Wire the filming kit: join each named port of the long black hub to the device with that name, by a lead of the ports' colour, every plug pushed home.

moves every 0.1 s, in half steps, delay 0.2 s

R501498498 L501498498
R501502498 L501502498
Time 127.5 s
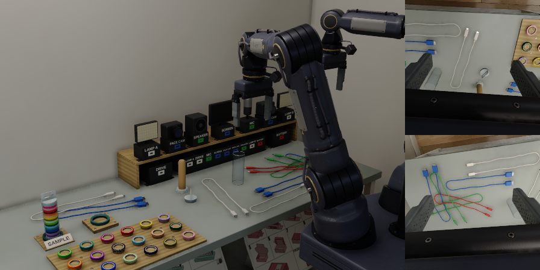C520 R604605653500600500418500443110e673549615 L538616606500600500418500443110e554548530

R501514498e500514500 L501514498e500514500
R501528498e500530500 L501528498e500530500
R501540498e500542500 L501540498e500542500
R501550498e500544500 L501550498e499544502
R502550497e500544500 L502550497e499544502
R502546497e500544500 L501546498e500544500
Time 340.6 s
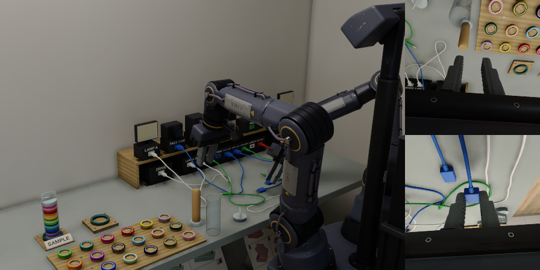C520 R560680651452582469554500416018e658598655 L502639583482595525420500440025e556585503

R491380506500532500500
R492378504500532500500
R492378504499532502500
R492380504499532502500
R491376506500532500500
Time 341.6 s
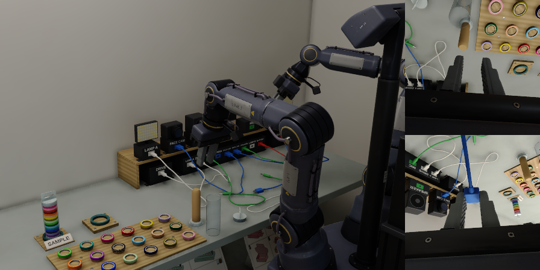C520 R554620657442582503495500400018e661583629 L502639582482595525420500440025e556585503

R446576565499540502500
R451592561502534501500
R449598560502532501500e443522551
R450598558502532501500e437524549
R453596560500532500500
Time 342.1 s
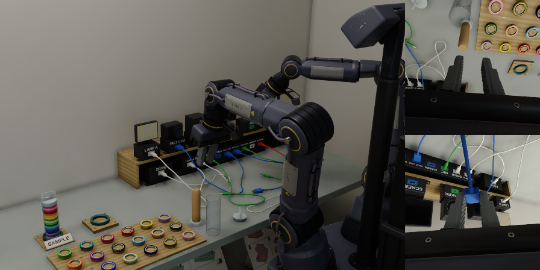C520 R540638673447581523460500408018e648587643 L502639582482595525420500440025e556585503

R457596562500534500500
R464594565502534501500
R478594575502534501500
R493590580502532501500
R500598573500532500500
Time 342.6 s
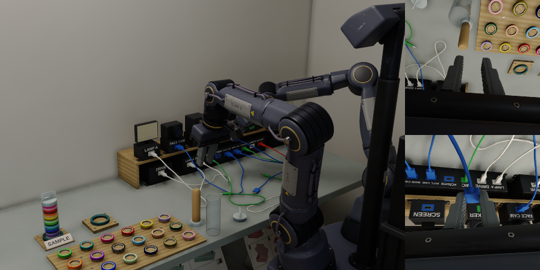C520 R529662690456581538435500424018e629594652 L502639583482595525420500440025e556585503

R497596557499528502500
R486584551500518500500e448546530
R475568551500508500500
R475542539
R483526527
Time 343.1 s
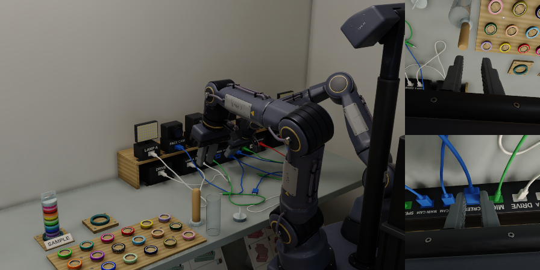C520 R525685707464581546421500439018e615605659 L502639583482595525420500440025e556585502

R491510513
hold
hold
hold
R501498498500502500500
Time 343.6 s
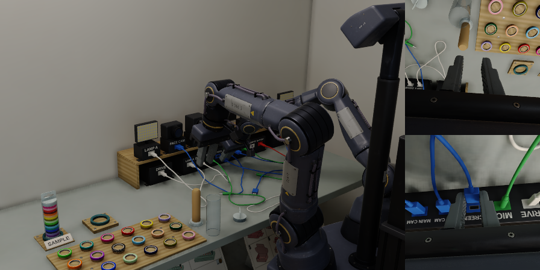C520 R523688711464581546421500439018e612609661 L502639582482595525420500440025e556585502

hold
R499498502502500501500
R497496505502498501500
R495496507
R494496508
R494496508502498501500
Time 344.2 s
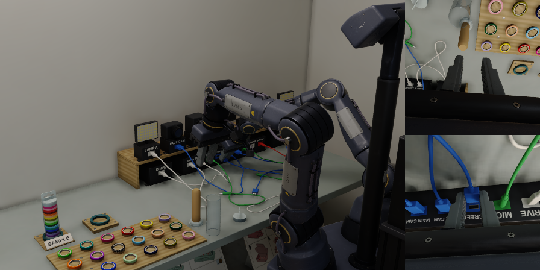C520 R522688711464581547421500439018e612610661 L502639582482595525420500440025e556585503

R495494507
R495496507
R494498508
R494500508
R494496508
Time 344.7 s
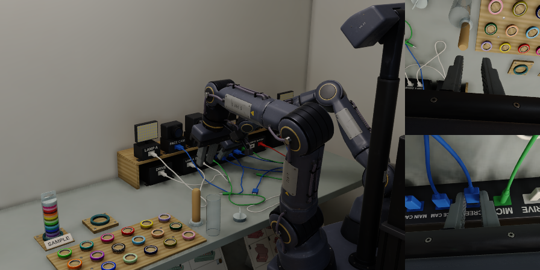C520 R520687713463580547422500438018e610611662 L502639582482595525420500440025e556585503

R493498510
R491498513
R490498515
R489498516
R486498520
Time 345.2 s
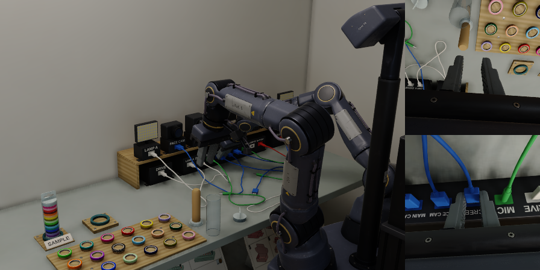C520 R520688715464581546421501438018e609613663 L502639582482595525420500440025e556585503

R485498521
hold
hold
hold
R492498512
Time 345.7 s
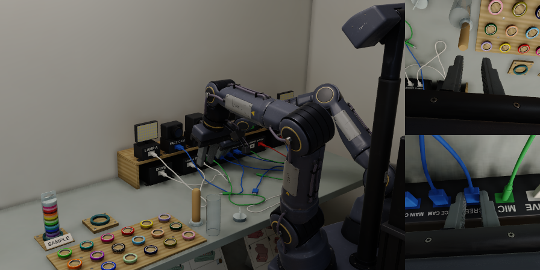C520 R519688716465582546421501438018e609614663 L502639582482595525420500440025e556585503

R495498507
R499498502
R501498498
hold
R501498498
hold
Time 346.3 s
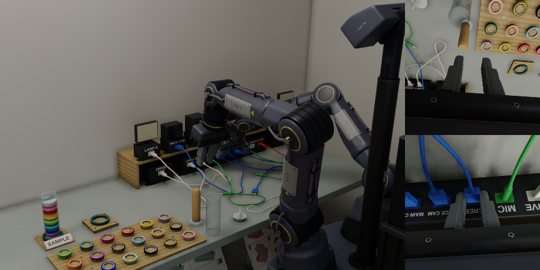C520 R519688716464581547421500438018e609613663 L502639583482595525420500440025e556585503

hold
hold
hold
R502496497
hold
hold
R501498498
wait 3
R503498499500500500513
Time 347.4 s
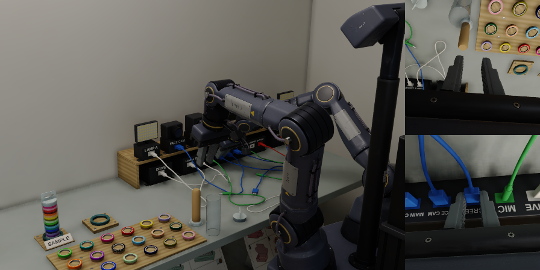C520 R519688716463580547421500438018e609613663 L502639582482595525420500440025e556585502

hold
hold
hold
R503494495
R510484485
R521470473500496500500
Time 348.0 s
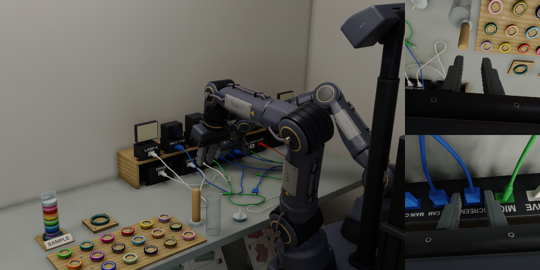C520 R519687715463580547421500438031e610612662 L502639583482595525420500440025e556585502

R534456458497490498500
R539456447495478494500
R542464439491460489500
R540478438487444484500
R534492443485436483500
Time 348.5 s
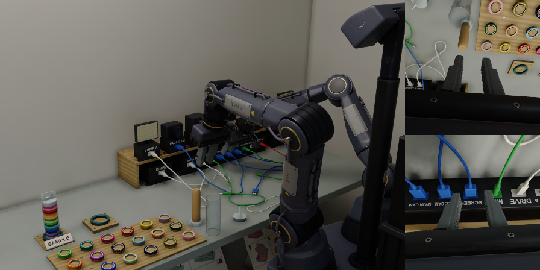C520 R527678704460583538432501426031e621604660 L502639582482595525420500440025e556585503

R530500446488432479500
R529504447490432479500e524532531
R530504446494432477500e512530528
R531504448495432475500
R531500448499432477500
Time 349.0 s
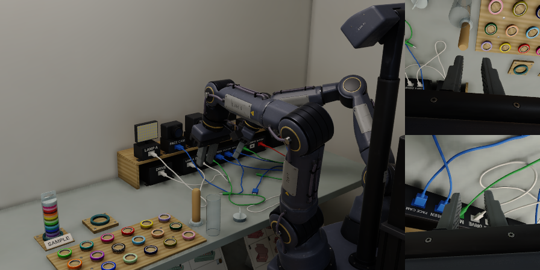C520 R535678690464593506485501401031e631609667 L502639583482595525420500440025e556585503

R530502446501432481500
R530502443503430485500
R527502441504430491500
R524502441499430497500
R523506445494432505500
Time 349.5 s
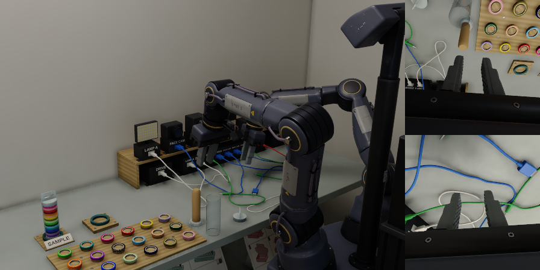C520 R542679676480598490546500411031e630611669 L502639583482595525420500440025e556585503

R523512450485434514500e528538529
R521518456475438522500
R521522463468444522500
R519522469467450519500
R517520475471456514500
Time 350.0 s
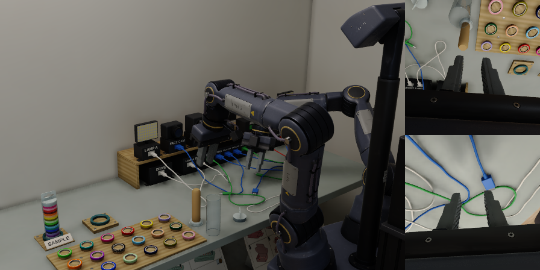C520 R548682664480591464587500451031e637622676 L502639583482595525420500440025e556585503

R513514482477468508500
R508508488485482504500
hold
hold
hold
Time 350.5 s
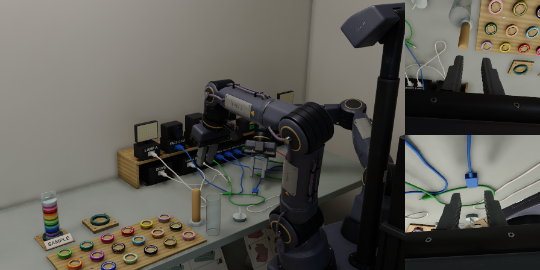C520 R550686660485582444596500474031e636633681 L502639583482595525420500440025e556585503

R498508492
R497520483502498501500
R494534477
R493540475502498501500
R496538481
R499530487
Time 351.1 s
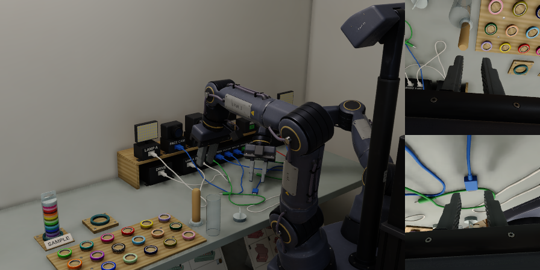C520 R549691656485582445597500474031e635635682 L502639583482595525420500440025e556585503

R501518496
hold
hold
R501498498500500500468
hold
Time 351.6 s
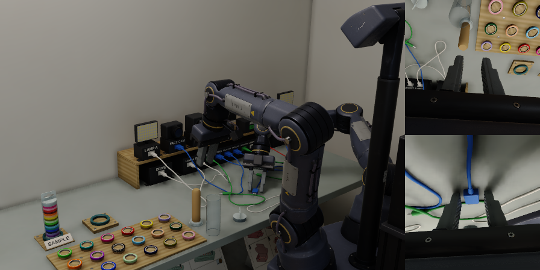C520 R549697654485582445597500475031e635636682 L502639583482595525420500440025e556585503

hold
R500500500
hold
hold
hold
hold
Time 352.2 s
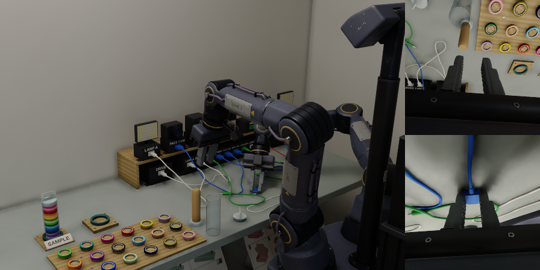C520 R549697654486582445597500475018e634637682 L502639583482595525420500440025e556585503

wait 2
R504486505e504502501
R504470512500504500500
R504446522500514500500
R501426527500528500500
R498420530500546500500
R494426530500560500500
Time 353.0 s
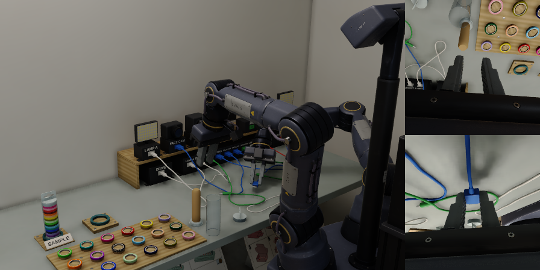C520 R549687659480582447594500465018e638632681 L502639583482595525420500440025e556585503

R492428529500568500500
R492430529500570500500
R490432532499570502500e542434456
R491438538499570502500e533436452
R489448544500570500500e520438450
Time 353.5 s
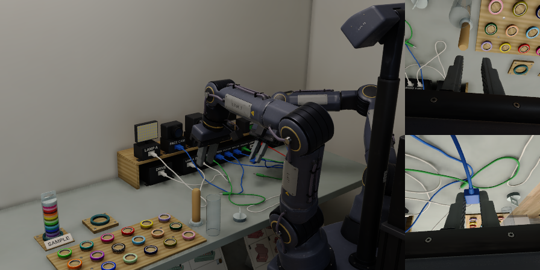C520 R547668667454582467558500419018e651614671 L502639582482595525420500440025e556585503

R489460551500570500500
R488476560500568500500
R487486569502570501500
R486492573502570501500
R488498574500568500500
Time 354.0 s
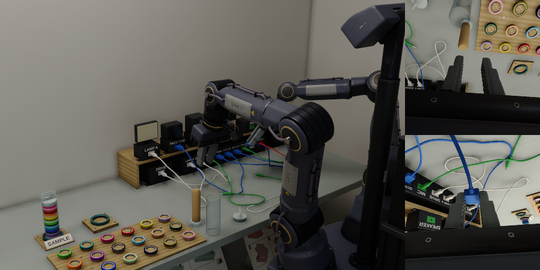C520 R543660682443582501499500400018e651600659 L502639583482595525420500440025e556585503

R489506572500568500500
R489514572500570500500
R488524570502570501500e436496494
R485530570500566500500
R477528572500550500500
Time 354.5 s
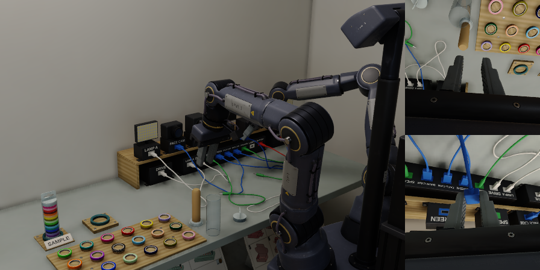C520 R540662701453582534441500419018e638595655 L502639582482595525420500440025e556585503

R467520569501534498500
R470512554501518498500
R475506536
R489500516
hold
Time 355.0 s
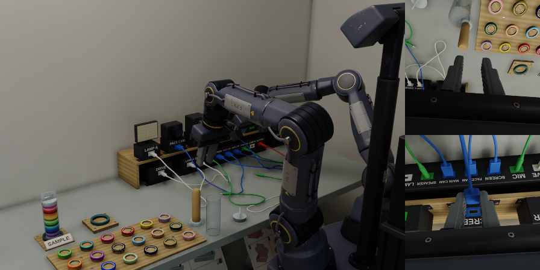C520 R533667717465582545421500439019e623602659 L502639583482595525420500440025e556585503

hold
hold
R503498499500502500500
R501498503
R497496505501500503500
R494494508
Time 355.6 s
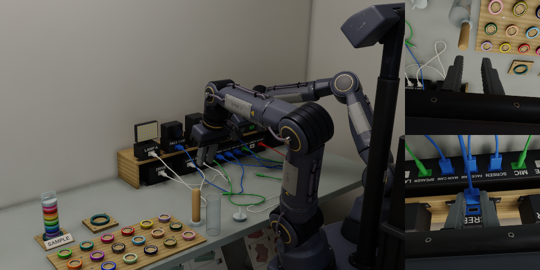C520 R532667717465582546421500439018e622602659 L502639583482595525420500440025e556585503

R496494509502500501500
R496496509
R495498507502500501500
R494496508
R494496508
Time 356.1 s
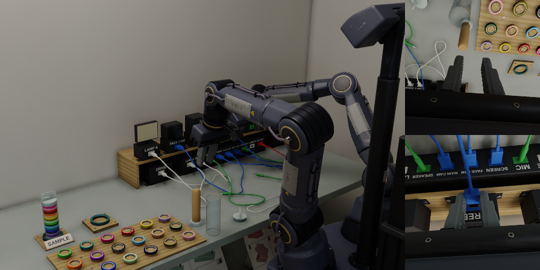C520 R531667720464581546421500439018e621604660 L502639583482595525420500440025e556585503

R494498508
R494498508
R493498510
R492498512
R491498513
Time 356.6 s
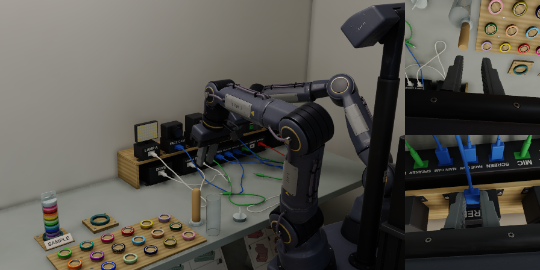C520 R529666722464581546421500439018e619605661 L502639582482595525420500440025e556585503

R490498515
R490498515
R487498518
hold
hold
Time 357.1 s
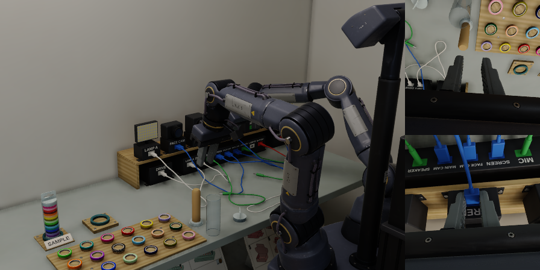C520 R528666723465582545421500439018e617607662 L502639582482595525420500440025e556585503

hold
R494498513
R497498508
R501498503
R502498497
R502498497
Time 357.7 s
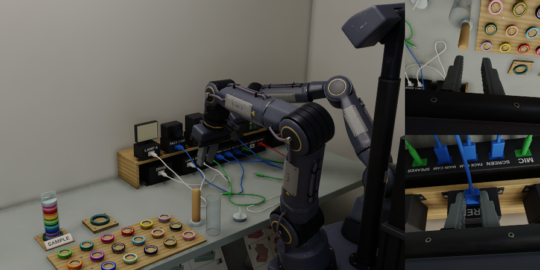C520 R528666723465582545421500439018e618606661 L502639582482595525420500440025e556585503

R502498497
hold
hold
R502498497500500500513
hold
hold
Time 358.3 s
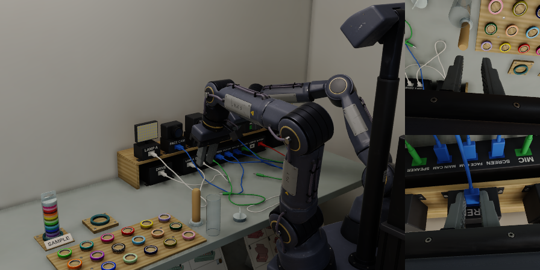C520 R528666723464581547421500439018e619605661 L502639583482595525420500440025e556585503

hold
R506494495
R511484488
R524474473
R536468455500496500500
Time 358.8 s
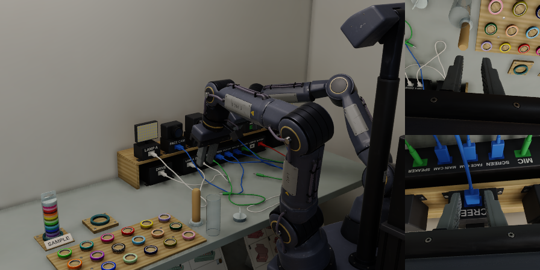C520 R529665721464581547421500439031e620604660 L502639583482595525420500440025e556585502

R551476440500490500492
R564496432498484499500e577462473
R569522429498478499468e580470475
R572542428498474499500e578476476
R572556428498472499500
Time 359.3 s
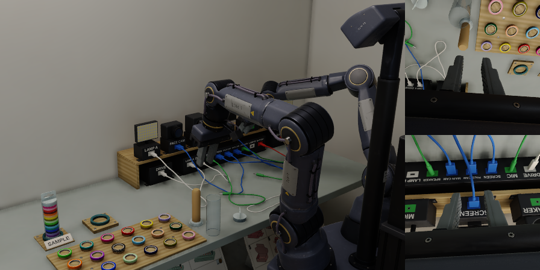C520 R543663706460581542428500431031e637594653 L502639582482595525420500440025e556586503

R572560428498472499500
R563564434498474499500
R550570449498480499500
R532564468498486499500
R516550484
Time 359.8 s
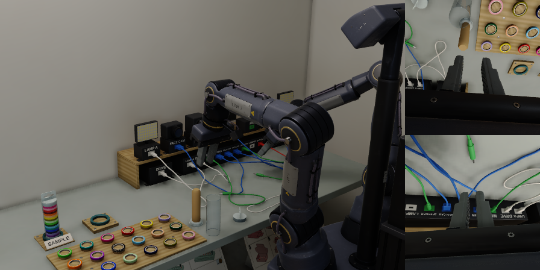C520 R559679689452582532445500416000e650590647 L502639582482595525420500440025e556585503

R506530495
R501512498
hold
hold
hold
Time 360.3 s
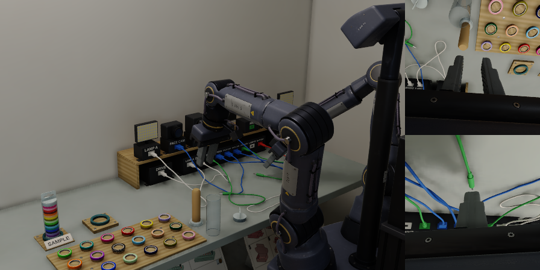C520 R561686688451582530448500415000e649591649 L502639583482595525420500440025e556585503

R495508504500500500524
R490518508
R483532510502498501500
R482538512
R487536508
R494528505
R497514501
